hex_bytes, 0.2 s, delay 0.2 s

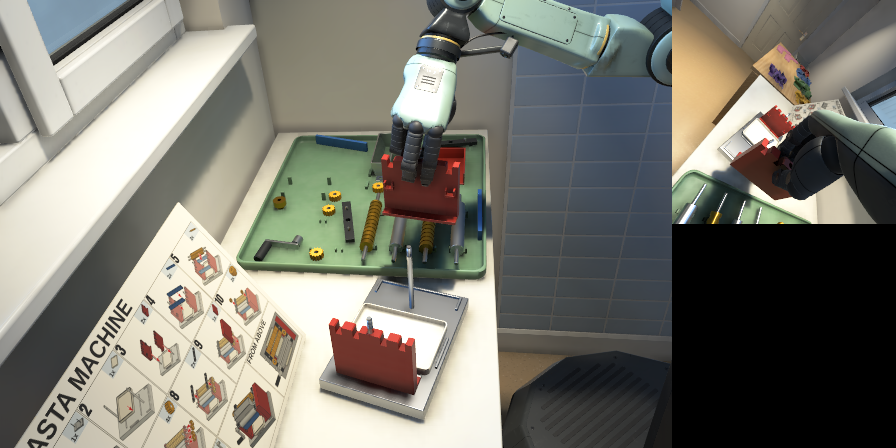R 77 495 800, -19 98 5, -35 -2 -94, 8, tips 19 41 148, 31 68 150, 7 68 150, -14 51 68. Base. Camera 720, -7 59 81, 99 11 0

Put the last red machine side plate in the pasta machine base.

8129A87CB7FC808849FFF800800800800800800800800800800800800800800800
